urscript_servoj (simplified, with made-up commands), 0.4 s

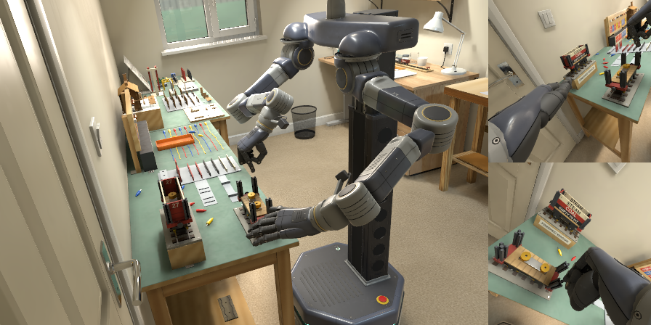R joints -9 58 -76 97 19 -108 87, 400 105 160, 2 0 -100, 100 -3 2, 0, tips 21 44 81, 18 46 124, 6 44 74, -10 40 67, -22 38 59. L joints 90 75 -96 61 137 -71 -70, 431 469 142, 5 -40 -92, -83 49 -25, 19, tips 57 -99 79, 22 -128 112, 4 -138 115, -17 -137 105, -40 -117 91. Torso joints 616. Base. Camera 692 1175 719, -22 -87 -43, -95 29 -11
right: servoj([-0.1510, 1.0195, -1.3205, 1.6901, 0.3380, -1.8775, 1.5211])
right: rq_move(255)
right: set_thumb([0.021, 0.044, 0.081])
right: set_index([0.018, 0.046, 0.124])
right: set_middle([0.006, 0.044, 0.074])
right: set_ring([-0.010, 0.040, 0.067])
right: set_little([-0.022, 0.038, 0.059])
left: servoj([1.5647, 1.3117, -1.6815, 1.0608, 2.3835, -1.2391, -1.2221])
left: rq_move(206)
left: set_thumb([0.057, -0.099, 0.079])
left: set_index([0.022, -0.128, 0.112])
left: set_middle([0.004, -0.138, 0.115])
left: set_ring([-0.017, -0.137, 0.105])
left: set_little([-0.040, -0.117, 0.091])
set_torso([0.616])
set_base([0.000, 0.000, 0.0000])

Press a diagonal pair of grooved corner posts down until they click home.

right: set_thumb([0.022, 0.044, 0.081])
right: set_index([0.018, 0.048, 0.125])
right: set_middle([0.006, 0.043, 0.075])
right: set_ring([-0.010, 0.039, 0.067])
left: rq_move(255)
left: set_thumb([0.023, -0.046, 0.083])
left: set_index([0.016, -0.052, 0.126])
left: set_middle([0.006, -0.043, 0.076])
left: set_ring([-0.010, -0.040, 0.067])
left: set_little([-0.022, -0.038, 0.063])
set_base([0.000, 0.000, 0.0001])
